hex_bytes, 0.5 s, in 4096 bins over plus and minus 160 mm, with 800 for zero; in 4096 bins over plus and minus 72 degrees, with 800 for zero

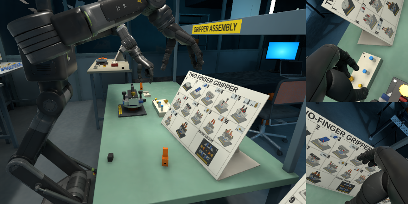R 93 100 607, 0 100 0, 98 0 20, 96, tips 15 -12 123, 21 106 124, 4 106 125, -13 107 122, -28 104 102. L -41 238 965, 0 100 0, -92 0 40, 23, tips 15 -20 125, 15 -74 125, 6 -44 73, -10 -40 65, -21 -39 59. Base. Camera 429, 0 35 94, 100 0 0

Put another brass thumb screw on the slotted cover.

8028058018008008000008008008008008008008008008008008008008008008004564D2ADF7F97FB592C1E8008008008008008008008008008007FC80C800800800800800800
